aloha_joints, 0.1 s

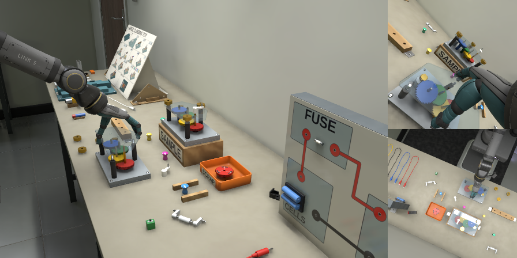R joints -7 7 -2 117 -6 19 11, 507 53 889, 0 3 -100, 100 0 0, 81, tips 12 -16 100, 18 95 101, 4 93 103. Torso joints 443. Base. Camera 315 -887 1321, 38 84 -40, 91 -41 -1
[-0.130, 0.119, -0.030, 2.046, -0.102, 0.334, 0.194, 1.00, 0.012, -0.016, 0.100, 0.018, 0.095, 0.101, 0.004, 0.093, 0.103, 0.443, 0.000, 0.000, 0.000]

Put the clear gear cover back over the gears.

[-0.099, 0.126, -0.012, 2.036, -0.022, 0.348, 0.127, 1.00, 0.012, -0.009, 0.102, 0.017, 0.088, 0.104, 0.004, 0.090, 0.104, 0.443, 0.000, 0.000, 0.000]
